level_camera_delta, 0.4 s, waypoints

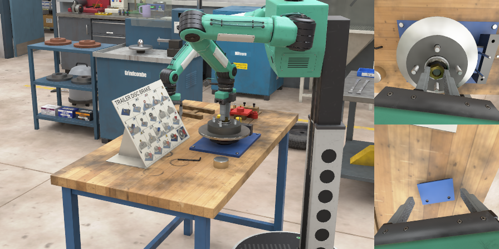R -88 768 2523, -1 100 -1, -100 -1 10, 104. L 170 677 2234, 0 100 0, 55 0 83, 29. Base. Camera 806, 0 30 95, 100 0 0

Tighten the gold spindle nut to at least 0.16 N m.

R500500500500500500500 L499500500499605500471 B500500500
